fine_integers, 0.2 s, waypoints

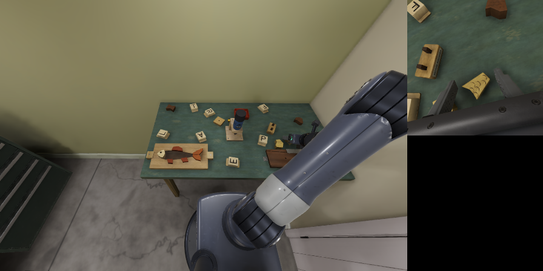R 452 -333 30, 62 -8 -78, -13 -99 0, 69. Base. Camera 14 152 673, 58 -1 -81, -1 -100 0
45236,-33294,3023,29202,-1866,10201,6866,0,0,0

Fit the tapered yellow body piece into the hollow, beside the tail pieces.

45263,-33305,3055,29198,-1859,10208,3708,-1,0,0
